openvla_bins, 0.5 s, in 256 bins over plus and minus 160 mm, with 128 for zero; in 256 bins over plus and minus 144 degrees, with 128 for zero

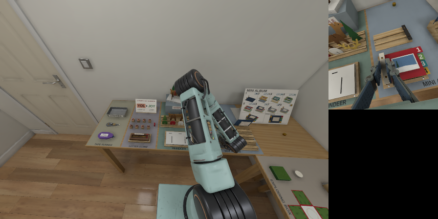R 338 182 786, 3 9 100, 100 5 -4, 15. Base. Camera 780, 0 -71 -71

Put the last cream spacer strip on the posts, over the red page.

128 135 135 128 128 128 18 128 128 128
